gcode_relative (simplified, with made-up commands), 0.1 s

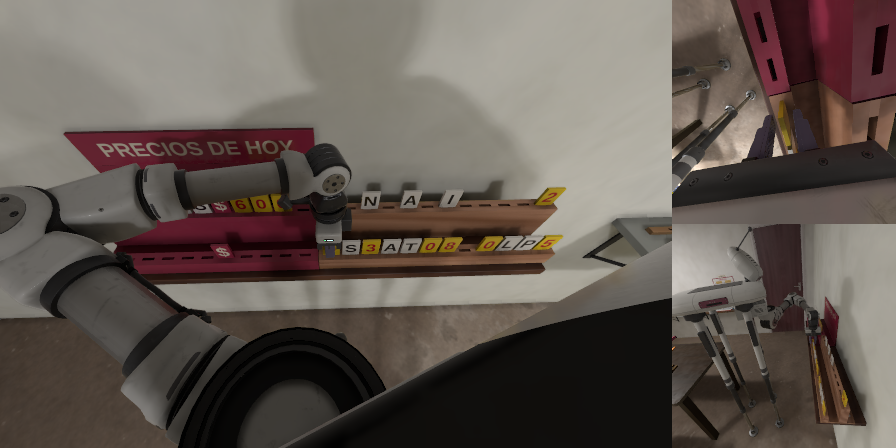R 536 -140 937, -1 0 -100, 93 -37 0, 26. Base. Head -23 52. Camera 239 -29 1428, 56 -24 -79, -39 -92 0

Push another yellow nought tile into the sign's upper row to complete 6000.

G91 G1 X0.0 Y0.0 Z0.0 A0.0 B0.0 C0.0 S0.1
